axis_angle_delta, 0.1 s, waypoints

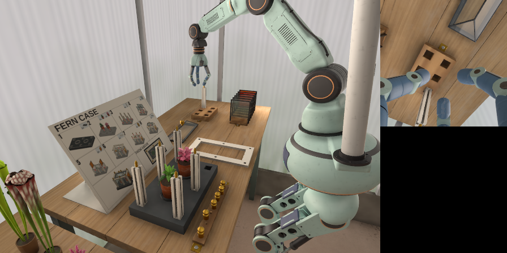R 520 -200 228, 0 0 -100, 100 0 0, 39, tips 0 -27 146, 24 14 146, -24 14 146. Base. Camera 99 879 504, 37 -83 -42, -92 -40 -2

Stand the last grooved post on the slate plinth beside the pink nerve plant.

position: 2.8 -14.1 -0.5; rotation: 0.09 -0.64 0.76 0.5; gripper: 3.9; thumb: 0.0 0.0 0.0; index: 0.0 0.0 0.0; middle: 0.0 0.1 0.0
base: 0.0 0.0 0.0
